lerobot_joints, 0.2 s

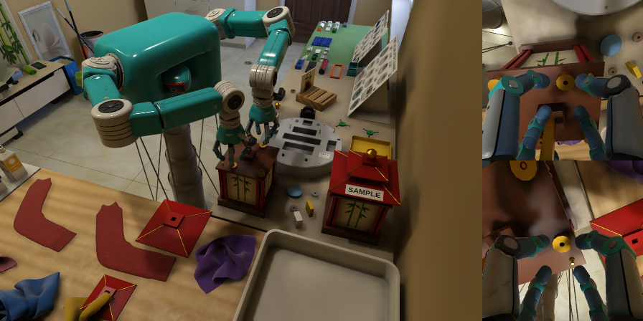R joints 86 47 -73 99 93 -89 -150, 462 -146 225, 1 0 -100, -77 -63 0, 41, tips 0 -27 123, 27 0 123, 0 27 123, -28 0 123. L joints 104 22 -90 74 -72 78 127, 476 -8 229, 0 0 -100, 55 84 0, 42, tips 0 28 123, 28 0 123, 0 -28 123, -28 0 123. Torso joints 449. Base. Camera 967 -697 872, -49 57 -66, 78 63 -2
{"right_j1.pos": 85.5, "right_j2.pos": 46.7, "right_j3.pos": -72.8, "right_j4.pos": 98.9, "right_j5.pos": 93.0, "right_j6.pos": -88.8, "right_j7.pos": -149.9, "right_grip.pos": 33, "right_thumb_x.pos": 0.0, "right_thumb_y.pos": -27.4, "right_thumb_z.pos": 122.6, "right_index_x.pos": 27.5, "right_index_y.pos": 0.0, "right_index_z.pos": 122.9, "right_middle_x.pos": 0.0, "right_middle_y.pos": 27.3, "right_middle_z.pos": 123.0, "right_ring_x.pos": -27.5, "right_ring_y.pos": 0.0, "right_ring_z.pos": 123.1, "left_j1.pos": 104.1, "left_j2.pos": 21.8, "left_j3.pos": -90.4, "left_j4.pos": 74.2, "left_j5.pos": -72.3, "left_j6.pos": 77.6, "left_j7.pos": 127.0, "left_grip.pos": 33, "left_thumb_x.pos": 0.0, "left_thumb_y.pos": 27.6, "left_thumb_z.pos": 122.8, "left_index_x.pos": 27.6, "left_index_y.pos": 0.0, "left_index_z.pos": 122.8, "left_middle_x.pos": 0.0, "left_middle_y.pos": -27.8, "left_middle_z.pos": 122.7, "left_ring_x.pos": -27.6, "left_ring_y.pos": 0.0, "left_ring_z.pos": 122.9, "t1.pos": 449.0, "forward.pos": 0.0, "left.pos": 0.0, "turn_left.pos": 0.0}

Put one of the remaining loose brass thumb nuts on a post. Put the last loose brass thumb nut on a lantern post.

{"right_j1.pos": 85.6, "right_j2.pos": 46.7, "right_j3.pos": -72.8, "right_j4.pos": 98.8, "right_j5.pos": 93.0, "right_j6.pos": -88.8, "right_j7.pos": -149.6, "right_grip.pos": 33, "right_thumb_x.pos": 0.0, "right_thumb_y.pos": -26.8, "right_thumb_z.pos": 122.5, "right_index_x.pos": 27.7, "right_index_y.pos": 0.0, "right_index_z.pos": 122.7, "right_middle_x.pos": 0.0, "right_middle_y.pos": 28.1, "right_middle_z.pos": 123.0, "right_ring_x.pos": -27.6, "right_ring_y.pos": 0.0, "right_ring_z.pos": 122.8, "left_j1.pos": 104.2, "left_j2.pos": 21.4, "left_j3.pos": -90.4, "left_j4.pos": 73.5, "left_j5.pos": -72.0, "left_j6.pos": 78.0, "left_j7.pos": 127.8, "left_grip.pos": 33, "left_thumb_x.pos": 0.0, "left_thumb_y.pos": 27.0, "left_thumb_z.pos": 122.8, "left_index_x.pos": 27.7, "left_index_y.pos": 0.0, "left_index_z.pos": 123.0, "left_middle_x.pos": 0.0, "left_middle_y.pos": -27.5, "left_middle_z.pos": 122.8, "left_ring_x.pos": -27.7, "left_ring_y.pos": 0.0, "left_ring_z.pos": 123.1, "t1.pos": 449.0, "forward.pos": 0.0, "left.pos": 0.0, "turn_left.pos": 0.0}
